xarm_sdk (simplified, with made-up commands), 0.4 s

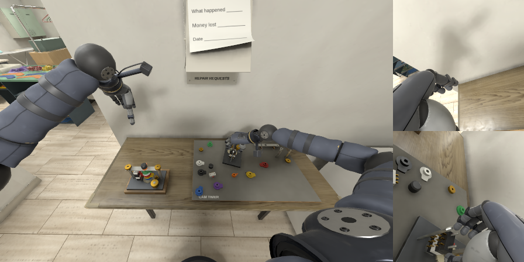R 518 -398 960, 20 -11 -97, 71 70 7, 39, tips 15 20 124, 21 74 125, 4 74 126, -12 74 122, -28 77 110. L 609 51 1243, 0 0 -100, -100 0 0, 96, tips 15 12 123, 21 -106 124, 4 -106 125, -13 -107 122, -28 -104 102. Base. Camera 130 -30 1511, 71 -27 -65, -35 -94 0
right.set_servo_cartesian([518.1, -398.1, 959.6, 176.1, 12.9, 133.9])
right.set_gripper_position(350)
right.move_thumb(15.0, 19.6, 124.2)
right.move_index(21.0, 74.1, 125.0)
right.move_middle(3.7, 74.2, 125.7)
right.move_ring(-12.5, 74.3, 121.6)
right.move_little(-27.8, 76.5, 109.5)
left.set_servo_cartesian([609.2, 50.6, 1242.6, 179.9, 0.0, -89.9])
left.set_gripper_position(850)
left.move_thumb(15.0, 12.0, 123.1)
left.move_index(21.1, -105.6, 124.2)
left.move_middle(4.0, -106.2, 125.3)
left.move_ring(-12.6, -106.9, 121.5)
left.move_little(-28.2, -104.4, 102.2)
base.move(0.0, 0.0, 0.0)

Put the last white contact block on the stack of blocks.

right.set_servo_cartesian([517.8, -398.0, 1011.8, 176.2, 12.9, 133.9])
right.set_gripper_position(353)
right.move_thumb(15.2, 19.7, 124.2)
right.move_index(21.0, 74.7, 125.5)
right.move_middle(3.7, 74.0, 125.7)
right.move_ring(-12.4, 74.1, 121.6)
right.move_little(-27.8, 76.7, 109.5)
left.set_servo_cartesian([609.1, 50.8, 1242.7, 179.9, 0.0, -90.0])
